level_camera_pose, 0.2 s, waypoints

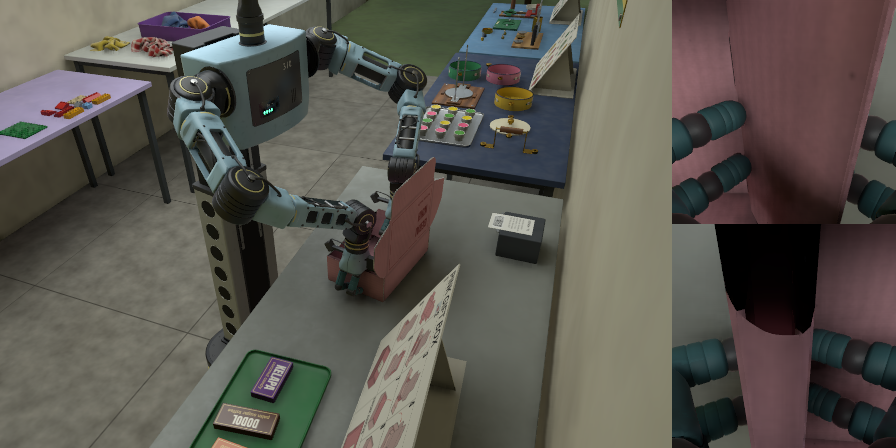R 23 921 1032, -4 100 -8, 55 8 83, 7, tips 19 -6 108, 19 17 107, -19 17 107, -19 -6 107. L 153 900 1231, 0 100 0, 56 0 83, 37, tips 19 26 110, 19 -28 112, -19 -28 112, -19 26 110. Base. Camera 919, -2 57 82, 100 3 0
R506730508496600492555508583007t500500500i500500500m500500500r500500500 L538725558500600500556500583037t500500500i500500500m500500500r500500500 B500500500

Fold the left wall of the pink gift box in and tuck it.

R505733508496600492555509583005t500501500m500499500r500502499 L539726558500600501556499583033t500499499i500504498m500504498r500497499
